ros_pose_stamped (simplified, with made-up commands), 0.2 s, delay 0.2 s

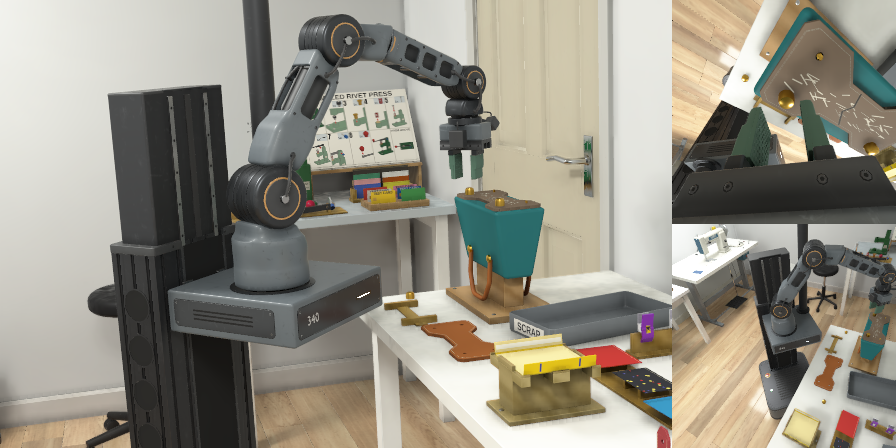R 247 451 270, 0 0 -100, 100 2 0, 34. Base. Camera 1115 -1376 543, -54 82 -18, 84 54 -6
pose: {position: {x: 0.2473, y: 0.4515, z: 0.2704}, orientation: {x: 0.701, y: 0.713, z: 0.002, w: 0.001}}
gripper: {position: 0.0341}
base: {forward: 0.0000, left: 0.0000, turn_left: 0.000}

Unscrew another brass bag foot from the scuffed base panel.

pose: {position: {x: 0.2506, y: 0.4540, z: 0.2389}, orientation: {x: 0.783, y: 0.622, z: 0.005, w: 0.001}}
base: {forward: 0.0001, left: 0.0000, turn_left: 0.000}
